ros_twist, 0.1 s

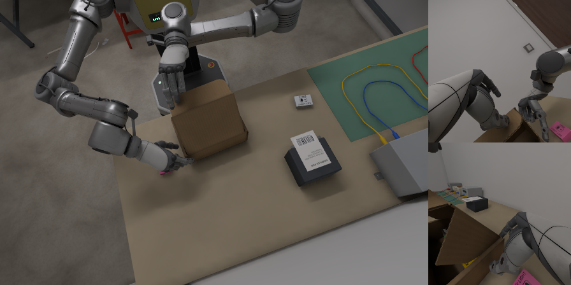R 748 -113 64, -16 53 -83, 89 45 12, 39, tips 12 13 134, 16 89 135, 7 47 80, -11 43 71. L 653 -77 219, 69 -21 -70, -66 21 -72, 30, tips 13 -19 134, 16 -83 136, 7 -47 80, -11 -43 71. Base. Camera 1023 -35 765, -36 4 -93, 32 94 -9

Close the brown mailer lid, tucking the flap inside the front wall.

right_twist: {linear: {x: -0.006, y: 0.000, z: -0.002}, angular: {x: 0.00, y: 0.00, z: 0.00}}
right_gripper: {position: 0.039}
right_thumb: {thumb_x: 0.000, thumb_y: 0.000, thumb_z: 0.000}
right_index: {index_x: 0.000, index_y: 0.000, index_z: 0.000}
right_middle: {middle_x: 0.000, middle_y: 0.000, middle_z: 0.000}
right_ring: {ring_x: 0.000, ring_y: 0.000, ring_z: 0.000}
left_twist: {linear: {x: -0.054, y: -0.005, z: -0.101}, angular: {x: 0.00, y: 0.00, z: 0.00}}
left_gripper: {position: 0.031}
left_thumb: {thumb_x: 0.000, thumb_y: 0.000, thumb_z: 0.000}
left_index: {index_x: 0.000, index_y: 0.000, index_z: 0.000}
left_middle: {middle_x: 0.000, middle_y: 0.000, middle_z: 0.000}
left_ring: {ring_x: 0.000, ring_y: 0.000, ring_z: 0.000}
cmd_vel: {linear: {x: 0.000, y: 0.000}, angular: {z: 0.00}}
